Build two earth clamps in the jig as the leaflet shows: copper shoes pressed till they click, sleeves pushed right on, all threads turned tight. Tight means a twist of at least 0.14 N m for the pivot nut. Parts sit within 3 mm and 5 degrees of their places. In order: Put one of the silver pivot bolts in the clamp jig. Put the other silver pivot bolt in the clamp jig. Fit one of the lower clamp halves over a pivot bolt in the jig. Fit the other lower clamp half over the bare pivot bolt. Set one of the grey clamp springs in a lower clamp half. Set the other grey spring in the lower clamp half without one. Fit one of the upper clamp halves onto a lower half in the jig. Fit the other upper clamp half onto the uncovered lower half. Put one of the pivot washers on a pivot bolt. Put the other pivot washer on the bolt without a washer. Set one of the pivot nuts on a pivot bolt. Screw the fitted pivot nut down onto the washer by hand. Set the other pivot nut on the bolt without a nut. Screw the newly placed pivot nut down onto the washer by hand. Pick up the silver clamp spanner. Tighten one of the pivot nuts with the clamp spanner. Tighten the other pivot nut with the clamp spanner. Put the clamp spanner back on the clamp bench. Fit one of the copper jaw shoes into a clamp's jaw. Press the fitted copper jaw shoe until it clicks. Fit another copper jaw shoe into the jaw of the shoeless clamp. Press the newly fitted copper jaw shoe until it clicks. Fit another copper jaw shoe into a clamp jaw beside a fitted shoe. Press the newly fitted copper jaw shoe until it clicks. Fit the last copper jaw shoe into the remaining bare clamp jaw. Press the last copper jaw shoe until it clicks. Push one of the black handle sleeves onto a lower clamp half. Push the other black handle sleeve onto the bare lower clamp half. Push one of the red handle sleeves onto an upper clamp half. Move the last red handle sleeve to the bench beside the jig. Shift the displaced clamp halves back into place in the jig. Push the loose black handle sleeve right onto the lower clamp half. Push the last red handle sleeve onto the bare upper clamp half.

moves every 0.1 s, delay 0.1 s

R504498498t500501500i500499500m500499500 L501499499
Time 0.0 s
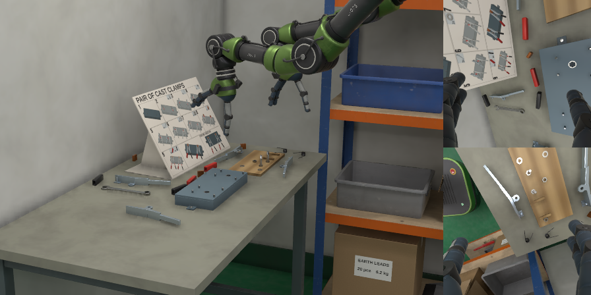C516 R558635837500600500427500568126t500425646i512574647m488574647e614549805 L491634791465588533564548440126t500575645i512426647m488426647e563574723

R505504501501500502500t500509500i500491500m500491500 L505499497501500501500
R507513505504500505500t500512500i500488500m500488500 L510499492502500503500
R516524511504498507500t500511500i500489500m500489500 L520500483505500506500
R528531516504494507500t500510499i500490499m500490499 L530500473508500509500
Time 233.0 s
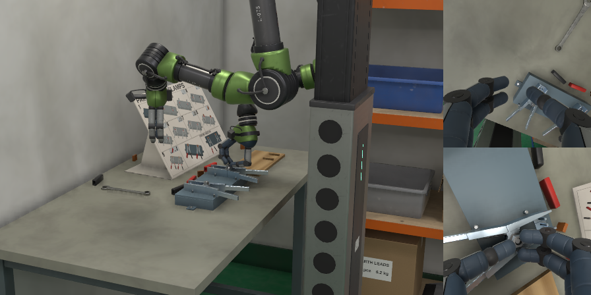C516 R505673784456590505430463561003t500490629i512512631m488507629e593581773 L453633729500600500502500600022t500521646i512481647m488481646e529587673

hold
hold
Rt500501500i500498499
Rt500500501i500500501
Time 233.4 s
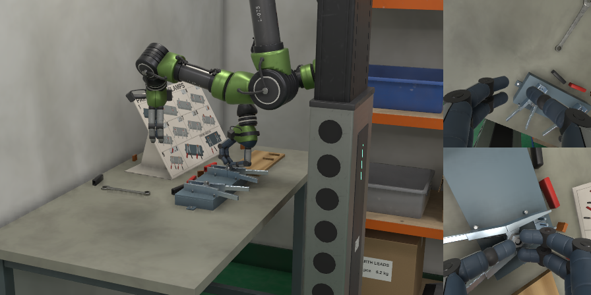C516 R505673784456590505430463561003t500490629i512512631m488507629e593581773 L453633729500600500502500600022t500521646i512481647m488481646e529587673

Rt500498500i500502500m500502500
Rt500497500i500503500m500503500
Rt500495499i500504499m500505500
Rt500494500i500505500m500507501
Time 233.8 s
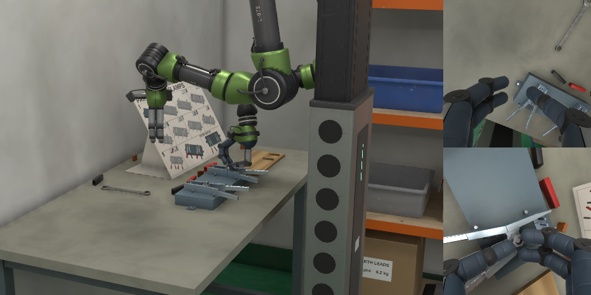C516 R505673784456590505430463561008t500487629i512514631m488510629e593581773 L453633729500600500502500600022t500521646i512481647m488481646e529587673

Ri500503499m500506501
Rm500505501
hold
hold
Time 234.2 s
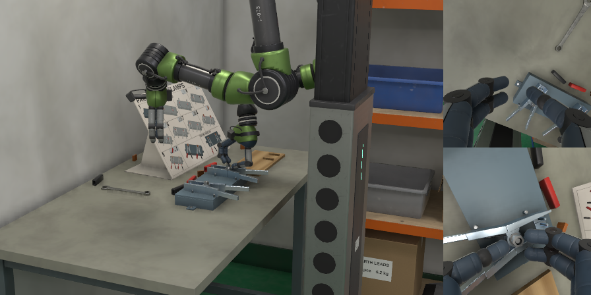C516 R505673784456590505430463561017t500482629i512517630m488516630e593581773 L453633729500600500502500600022t500521646i512481647m488481646e529587673

R501495500
R501486500
R500481500502497499500
R500483499504492498500
R499488499508481496500t500505500i500495500m500495500
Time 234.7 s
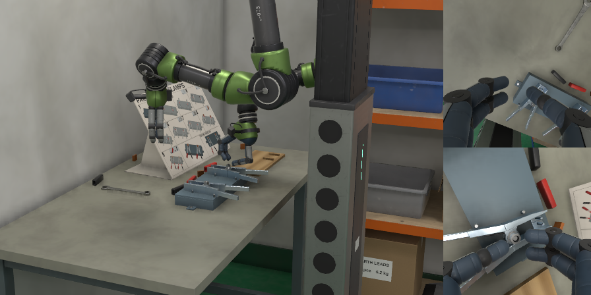C516 R505669784457590505429463560017t500482629i512517630m488517630e595581774 L453633729500600500502500600022t500521646i512481647m488481646e529587673

R499494500513467493500
R498497500517454490500i500495500m500495500
R498499500519445488500t500501500i500499500m500499500
R497499500519441488500t500502499i500499499m500499499
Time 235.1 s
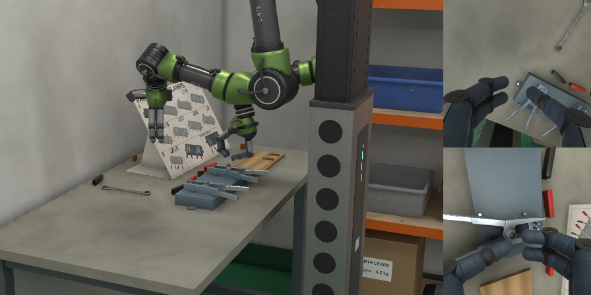C516 R505667784463593502409463521008t500487629i512512630m488512630e590583780 L453633729500600500502500600022t500521646i512481647m488481646e529587673

R498500501518440488500t500502500i500498500m500498500
R498499501516439489500t500502499
R498499500513438489500i500499500m500499500
R499499500511437489500t500499500
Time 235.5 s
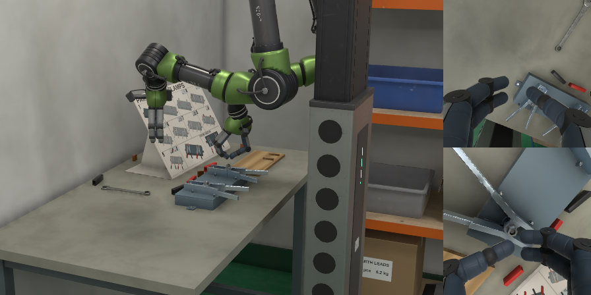C516 R504667784476597499417479449005t500489629i512511630m488510630e585585786 L453633729500600500502500600022t500521646i512481647m488481646e529587673

R498499500508436489500t500501500i500499500m500499500
R499500500506436490500
R498500501504436490500i500499500m500499500
R499500501502435491500t500500501m500500501
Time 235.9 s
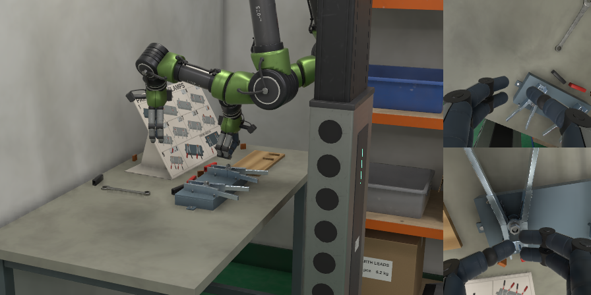C516 R503667784493600494482493402003t500490628i512510630m488510630e585585788 L453633729500600500502500600022t500521646i512481647m488481646e529587673

R499499500500435491500
R499499500498436492500
R499499500496437493500
R499500500495438494500m500500499
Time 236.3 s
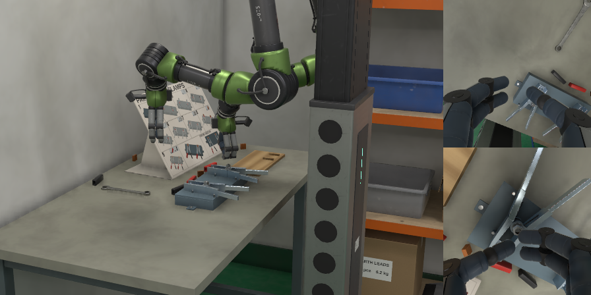C516 R503667784507599492546490412004t500489629i512510630m488510631e589583788 L453633729500600500502500600022t500521646i512481647m488481646e529587673

R499501500494441495500
R498503500495450496500
R498508500496463498500
R498510500497477499500
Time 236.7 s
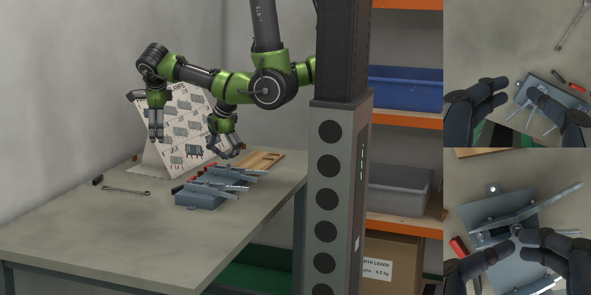C516 R503668784519598494591481463004t500489629i512510630m488510630e590583783 L453633729500600500502500600022t500521646i512481647m488481646e529587673

hold
hold
R501500500
hold
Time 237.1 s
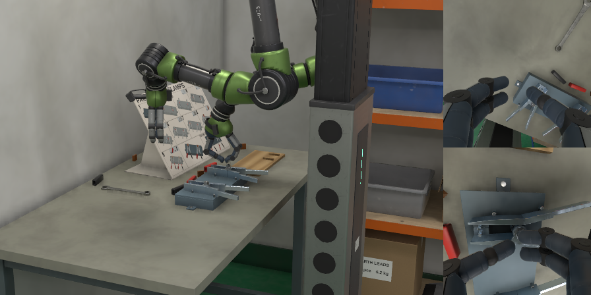C516 R502670784519598494594480473004t500489629i512510630m488510630e589583782 L453633729500600500502500600022t500521646i512481647m488481646e529587673

hold
hold
R501507500500500499500
R502513501500503499500
R502512502500521499500
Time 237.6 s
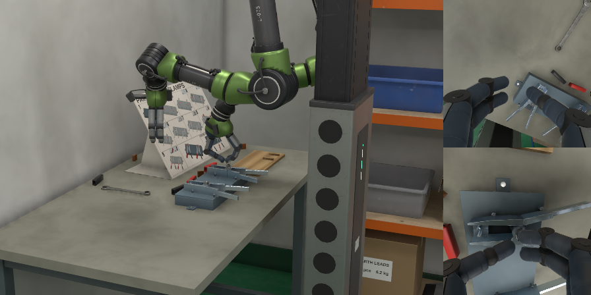C516 R502671784520598494594479472004t500489629i512510630m488510630e589584782 L453633729500600500502500600022t500521646i512481647m488481646e529587673

R503507503500542499500
R504503504500559500500
R505502504500569500500i500501502m500500501
R505501504501574500500
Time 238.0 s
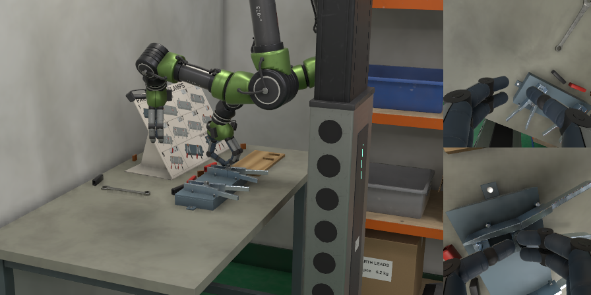C516 R504673785514597483563478426002t500489629i512507628m488510630e587584783 L453633729500600500502500600022t500521646i512481647m488481646e529587673

R506501503501576500500i500503503
R507501502502576500500i500504504
R507501500502576500500i500505505
R507501498501576499500i500506505
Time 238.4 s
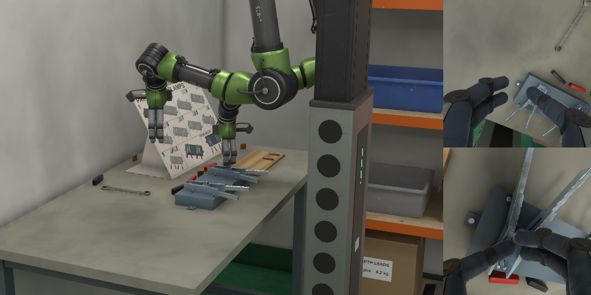C516 R505673785498598478493478403002t500489629i512507628m488510631e585585783 L453633729500600500502500600022t500521646i512481647m488481646e529587673

R507501497500576499500i500506505
R506501496500575499500i500507506
R505502495500575498500i500508506
R503502494500575498500i500508506
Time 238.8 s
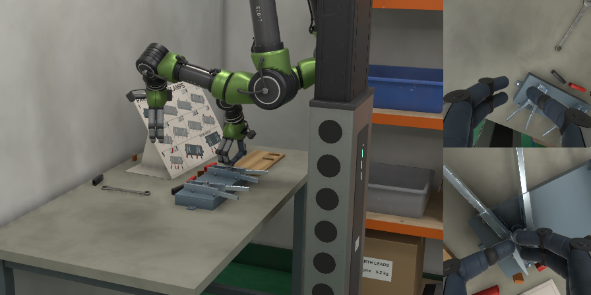C516 R506673785482598488420478444002t500489629i512508629m488510631e583585782 L453633729500600500502500600022t500521646i512481647m488481646e529587673

R502502493500576499500i500508507
R500502494500576499500i500508507
R499502494500576499500i500509507
R498502495499576499500
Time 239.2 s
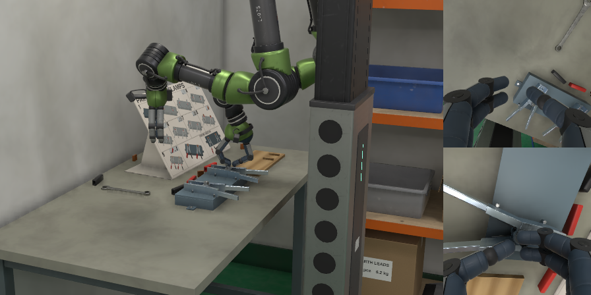C516 R506673783479598506406478526003t500489629i512509629m488510631e582586781 L453633729500600500502500600022t500521646i512481647m488481646e529587673

R497502495499576499500i500509507
R496502496499576500500i500509507
R495503497499576500500i500509507
R495503499499576500500
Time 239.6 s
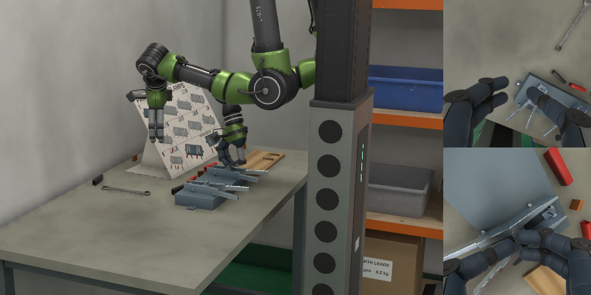C516 R505673782492598520461478589003t500489629i512510630m488510631e584585780 L453633729500600500502500600022t500521646i512481647m488481646e529587673

R496503500499576500500i500509506
R496503502499576500500
R497503503499576500500i500508506
R498503503500573500500
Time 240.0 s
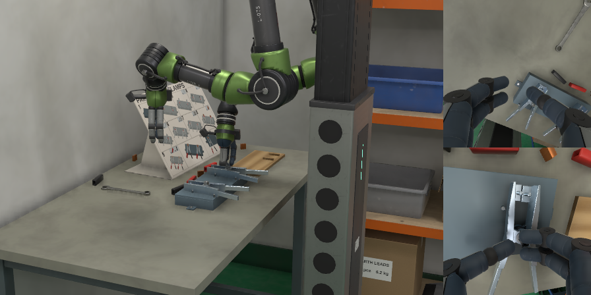C516 R503673782510598519545478587004t500489629i512511631m488510631e586584780 L453633729500600500502500600022t500521646i512481647m488481646e529587673

R499503503500570501500
R499503503500558501500i500506505m500501500
R498501501500537502500
R498500500i500497498
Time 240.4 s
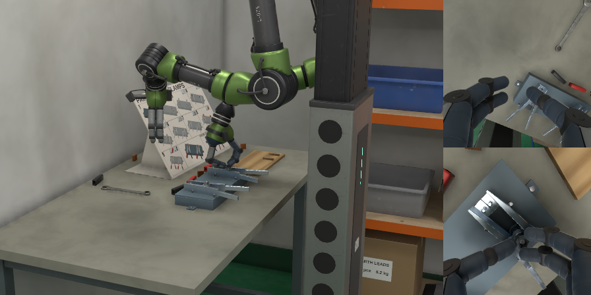C516 R503674783521598506594478527008t500489629i512518636m488510630e588584781 L453633729500600500502500600022t500521646i512481647m488481646e529587673

Ri500494496
Ri500495497
Ri500494497
Ri500494496
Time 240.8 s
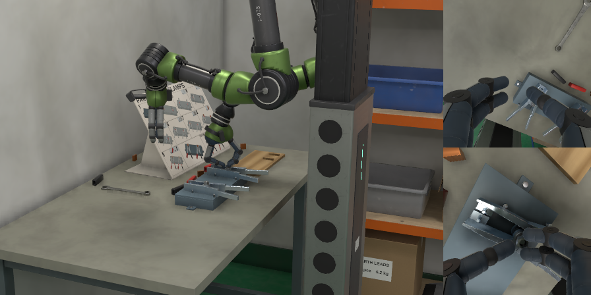C516 R503674783521598505595479523006t500489629i512515634m488510630e588584781 L453633729500600500502500600022t500521646i512481647m488481646e529587673

R500499500i500493495
R500496500i500493495
R501492500500496500500i500494495
R501493498500479500500
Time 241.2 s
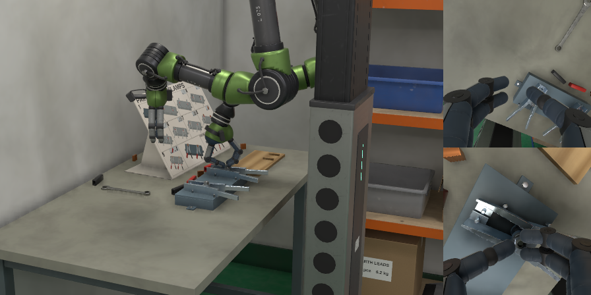C516 R503673783521598505595479524004t500489629i512510631m488510631e588584781 L453633729500600500502500600022t500521646i512481647m488481646e529587673

R503496496500458500500
R504499495500441500500i500502502
R504499496499431500500
R504499496499427500500i500503503
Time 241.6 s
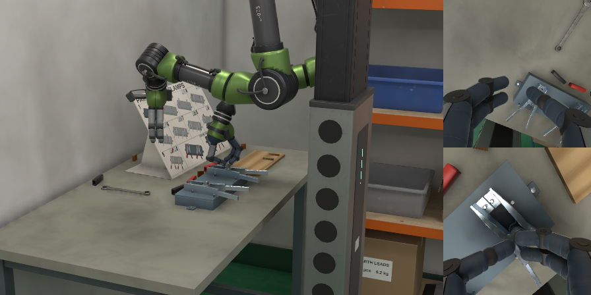C516 R504672782515598516565478572003t500489629i512508629m488510631e588584780 L453633729500600500502500600022t500521646i512481647m488481646e529587673

R504499497498425500500
R505500498499425500500
R506500500499425500500
R506500501499425500500
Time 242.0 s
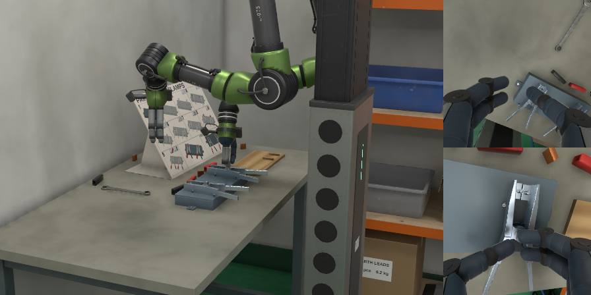C516 R505672782499598521496478598004t500489629i512510631m488510631e585585780 L453633729500600500502500600022t500521646i512481647m488481646e529587673

R506500502499425499500
R505500503499425499500
R504500504500425499500
R503499504500425499500
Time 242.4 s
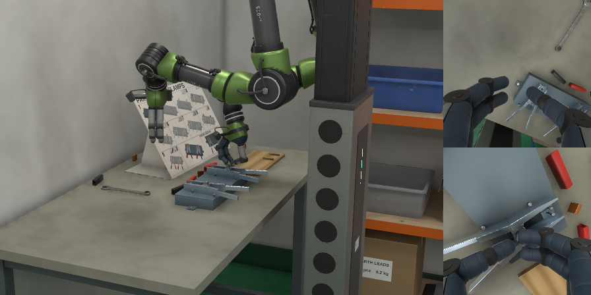C516 R506672783482598511416479550004t500489629i512510631m488510631e583585781 L453633729500600500502500600022t500521646i512481647m488481646e529587673

R502499505500425499500
R501499505500425499500
R499500505500425500500
R498500504500425500500
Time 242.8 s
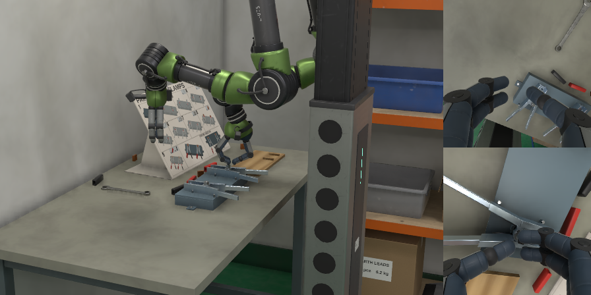C516 R506672784480598495405479477004t500489629i512510631m488510631e583585782 L453633729500600500502500600022t500521646i512481647m488481646e529587673

R498500504500425500500
R497499503501425500500
R496499502501425500500
R495499501501425500500
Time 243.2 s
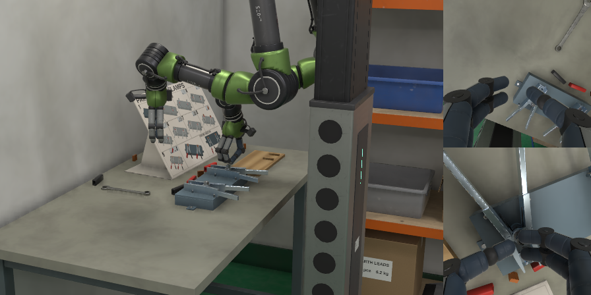C516 R505672785491598480458478412004t500489629i512510631m488510631e584585783 L453633729500600500502500600022t500521646i512481647m488481646e529587673

R495500500500424500500
R496500499500424500500
R497500498500425501500
R497499497500428501500
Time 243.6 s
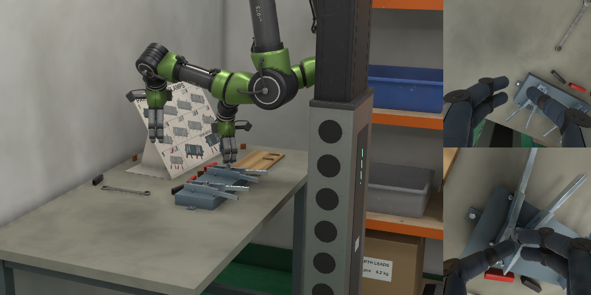C516 R504672785510597480542478412004t500489629i512510631m488510631e587584783 L453633729500600500502500600022t500521646i512481647m488481646e529587673

R497499496500431501500
R497501497501443502500
R498505499501464502500
R500507501500493501500
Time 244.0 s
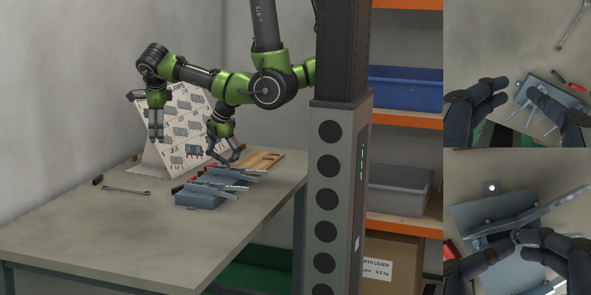C516 R503672784520598493591478465004t500489629i512510631m488510631e589584782 L453633729500600500502500600022t500521646i512481647m488481646e529587673

R502506502500525500500
R503503503500549500500
R505502504500564500500
R505502504501572500500i500502502
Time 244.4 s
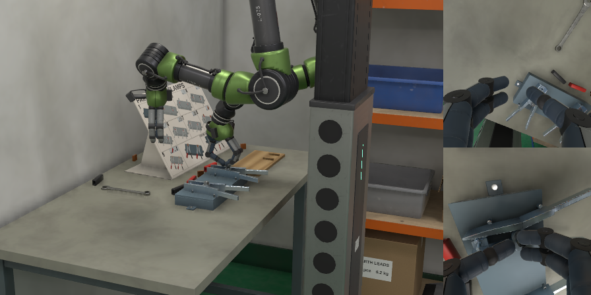C516 R503673784517598487578478442003t500489629i512508629m488510631e588584783 L453633729500600500502500600022t500521646i512481647m488481646e529587673

R506501504501575500500i500503503
R506501503501577500500i500504504
R507501502501577500500i500505504
R507501501501577499500i500505504
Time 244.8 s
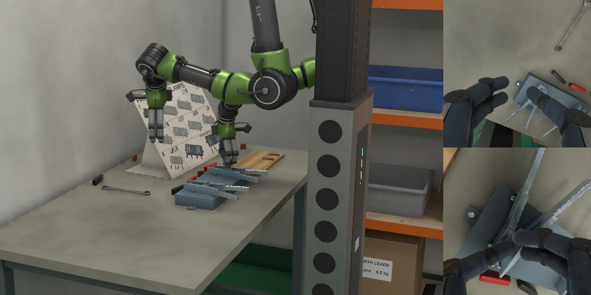C516 R504673785501597478506478403003t500489629i512508628m488510631e585585783 L453633729500600500502500600022t500521646i512481647m488481646e529587673

R507501499501576498500i500506505
R506501498501576498500
R506502496501576498500
R505502496501576498500i500506505
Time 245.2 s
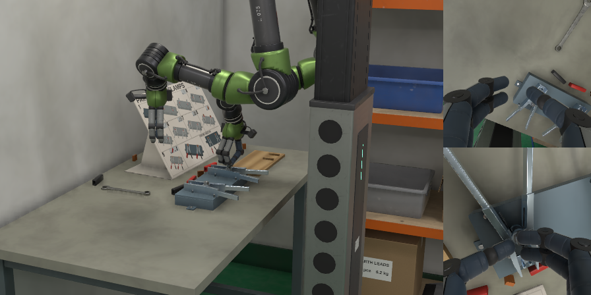C516 R506673785484598485429478434003t500489629i512509629m488510631e583585782 L453633729500600500502500600022t500521646i512481647m488481646e529587673

R504502495501576498500
R502502495500576499500
R501502495500576499500i500506506
R500502495500577499500
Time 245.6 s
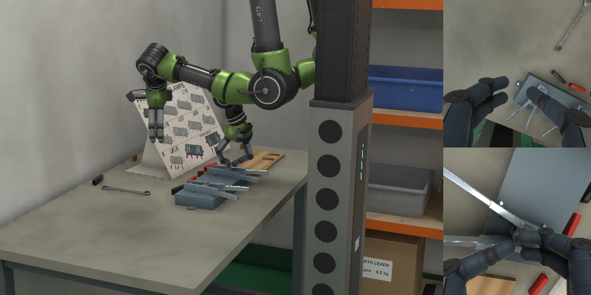C516 R506673783478598503403478513003t500489629i512509629m488510631e582586781 L453633729500600500502500600022t500521646i512481647m488481646e529587673

R498502495500577498500i500507506
R497502496500577499500
R496502497499576499500
R496502498499576499500i500507506
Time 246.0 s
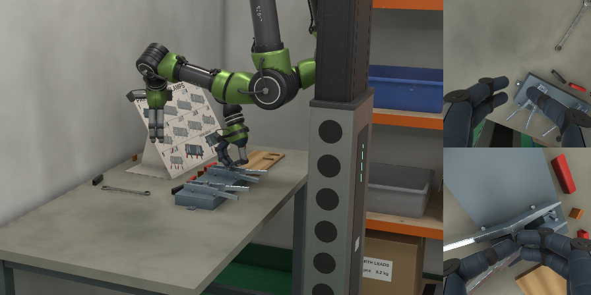C516 R505673782491598520459478588004t500489629i512510630m488510631e583585780 L453633729500600500502500600022t500521646i512481647m488481646e529587673

R496503499499576499500
R496503501500576499500
R497503502500576500500
R497503503500576500500
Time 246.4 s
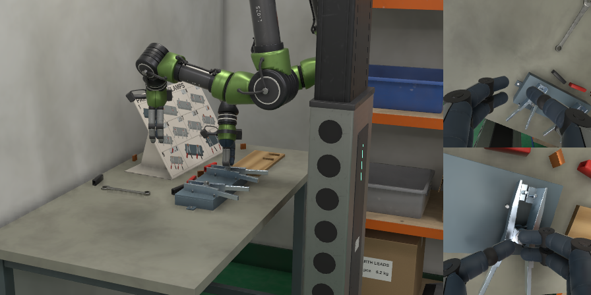C516 R504673782508598520532478592004t500489629i512510630m488510631e586584780 L453633729500600500502500600022t500521646i512481647m488481646e529587673

R498503504500573501500
R498503504499568501500
R499503503499550501500
hold
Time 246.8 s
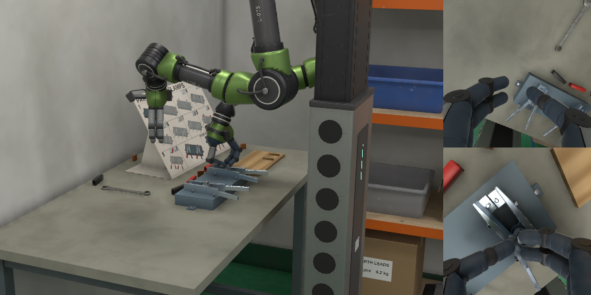C516 R502673783520598508590479538004t500489629i512510630m488510631e588584780 L453633729500600500502500600022t500521646i512481647m488481646e529587673

R502503500500511500500i500506506
hold
R503503500
hold
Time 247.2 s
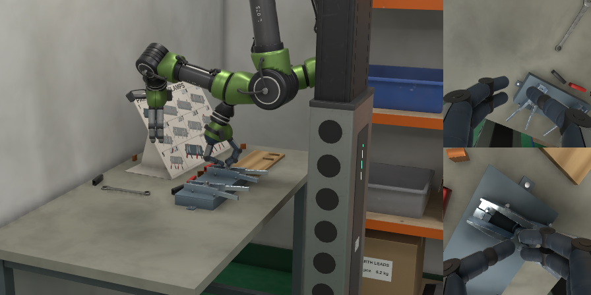C516 R502673783520598505595479524004t500489629i512511631m488510631e588584781 L453633729500600500502500600022t500521646i512481647m488481646e529587673

R503502501i500505505
R503499501
R503496500500492499500
R504497498500473499500i500504503
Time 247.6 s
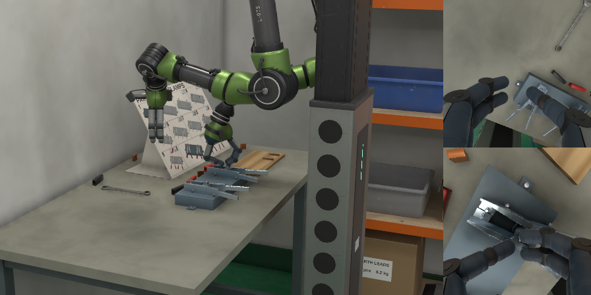C516 R502672783520598505595479524005t500489629i512512633m488510631e588584781 L453633729500600500502500600022t500521646i512481647m488481646e529587673

R505498496500453499500i500503503
R505499496499438500500i500500499
R504499496499429500500i500499499
R504500496499426501500i500497497
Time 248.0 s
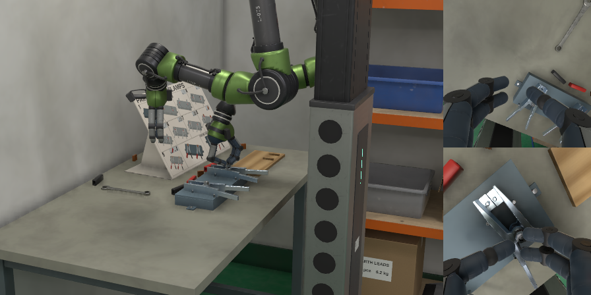C516 R504672782514598517561478576006t500489629i512514635m488510631e588584780 L453633729500600500502500600022t500521646i512481647m488481646e529587673

R504500497499425501500i500496496
R505500498499425500500
R506499500499425499500
R506499502499425499500
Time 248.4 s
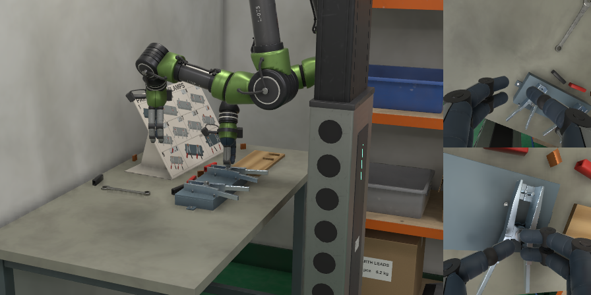C516 R505672782498598521490478597004t500489629i512511631m488510631e585585780 L453633729500600500502500600022t500521646i512481647m488481646e529587673

R505500503499425499500
R504500503499425499500
R504500504500425499500
R503499505500425500500
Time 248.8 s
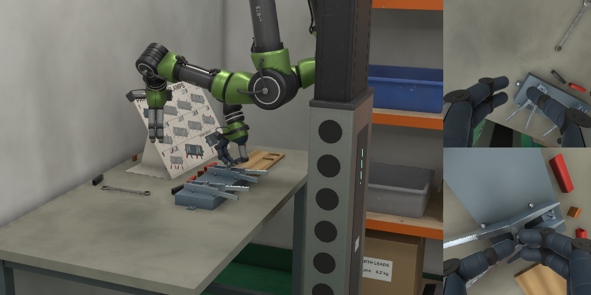C516 R506672783483598511418479554004t500489629i512511631m488510631e583585781 L453633729500600500502500600022t500521646i512481647m488481646e529587673

R502500505500425500500
R500500505500425499500
R499500504500425499500
R498499504500425499500
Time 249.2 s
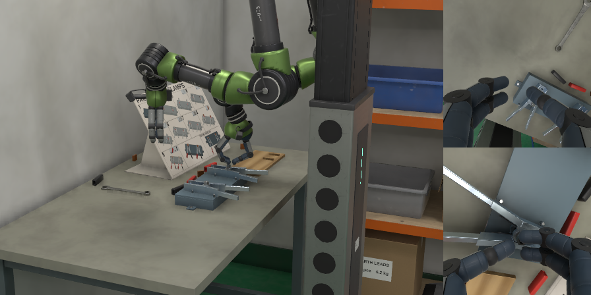C516 R506672784481598491411479461004t500489629i512511631m488510631e582585782 L453633729500600500502500600022t500521646i512481647m488481646e529587673

R498499504500425500500
R497499503500424500500
R496500502501424500500
R495500501501425500500
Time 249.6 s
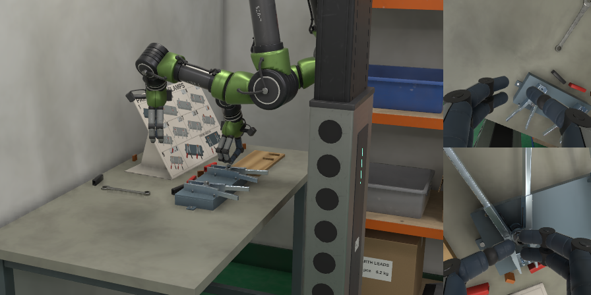C516 R505672785493598479464478409004t500489629i512511631m488510631e585585783 L453633729500600500502500600022t500521646i512481647m488481646e529587673

R495500499500425501500
R496499498500425501500
R497499497500426501500
R497499497500428501500
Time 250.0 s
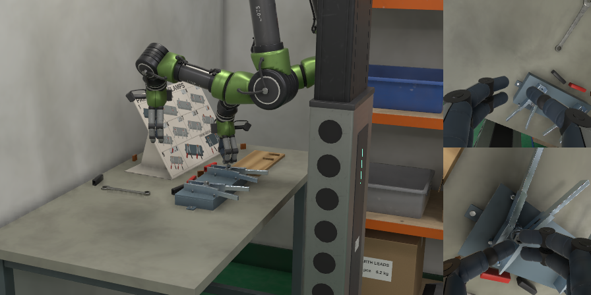C516 R504672785511597481548478415004t500489629i512511631m488510631e587584783 L453633729500600500502500600022t500521646i512481647m488481646e529587673

R497500497500432501500
R497502498501449502500
R498506499
R501507501500504501500
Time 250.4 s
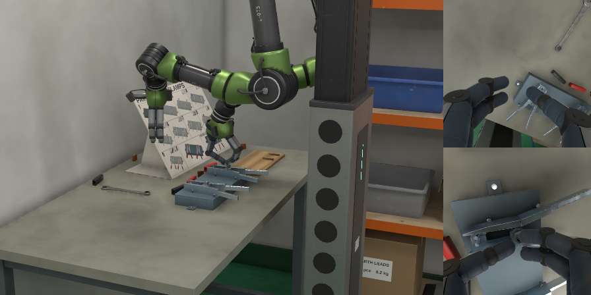C516 R503672784520598494593479470004t500489629i512511631m488510631e589584782 L453633729500600500502500600022t500521646i512481647m488481646e529587673

R503505503500533500500
R504502504500554499500
R505502504500567500500i500500501
R505501504501573500500i500501502
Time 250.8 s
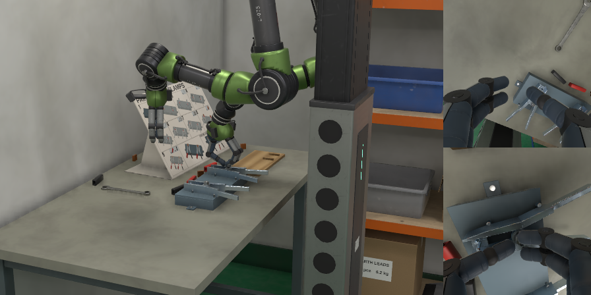C516 R503673785517598486575478437003t500489629i512509629m488510631e587584783 L453633729500600500502500600022t500521646i512481647m488481646e529587673

R505501504501576500500
R506501503501576499500i500503503
R507501502501577499500i500503504
R507501500502577499500i500504504
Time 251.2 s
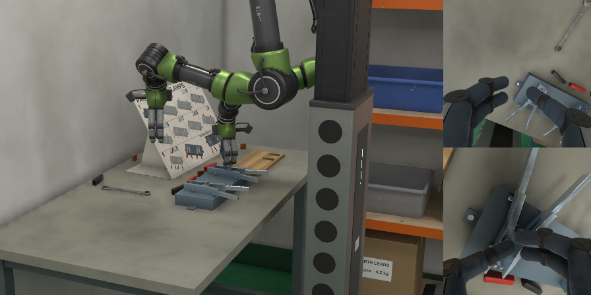C516 R505673785497597478489477403003t500489629i512508629m488510631e585585783 L453633729500600500502500600022t500521646i512481647m488481646e529587673

R507501498502576499500
R506501497501576499500i500505504
R506501496500576499500i500505505
R505501496500576498500i500506505
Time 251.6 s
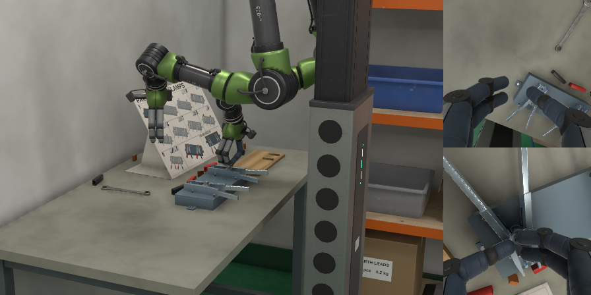C516 R506673784483598486424478438003t500489629i512508629m488510631e583585782 L453633729500600500502500600022t500521646i512481647m488481646e529587673

R504501495500576498500
R502502494500576498500i500506505
R500502494500576498500i500506505
R499502495500576499500
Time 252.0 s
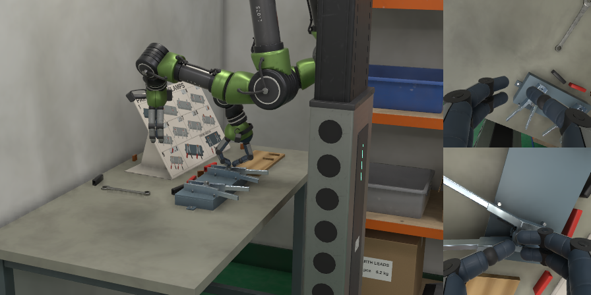C516 R506673783480598506407479530003t500489629i512509630m488510631e582586781 L453633729500600500502500600022t500521646i512481647m488481646e529587673

R498502496500576499500i500507505
R497502496500576499500
R496502497499577499500i500507506
R496502498499577500500
